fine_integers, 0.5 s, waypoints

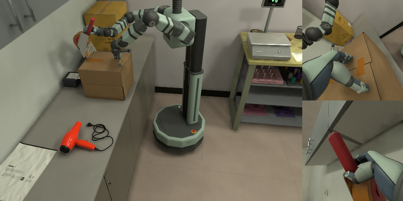R 677 -36 1269, 44 90 -1, 64 -31 71, 16, tips 14 23 104, 19 53 104, 5 49 104, -9 46 101. L 508 58 1064, 0 -3 -100, 4 100 -3, 81, tips 13 9 103, 18 -89 104, 3 -89 106, -11 -90 102. Base. Camera 653 1513 1895, -19 -74 -64, -96 28 -4
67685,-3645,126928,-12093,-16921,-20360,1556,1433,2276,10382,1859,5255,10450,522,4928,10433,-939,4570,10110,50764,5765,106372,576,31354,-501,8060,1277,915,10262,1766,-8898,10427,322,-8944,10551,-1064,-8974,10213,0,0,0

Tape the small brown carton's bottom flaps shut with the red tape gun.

65679,-1940,123341,-11629,-17686,-20801,24,1562,6776,7576,1670,2552,8993,382,3277,9497,-895,4027,9870,50749,5893,105620,569,31430,-607,8060,1181,543,10323,1792,-8904,10426,350,-8940,10595,-1072,-8979,10208,-4,-22,2
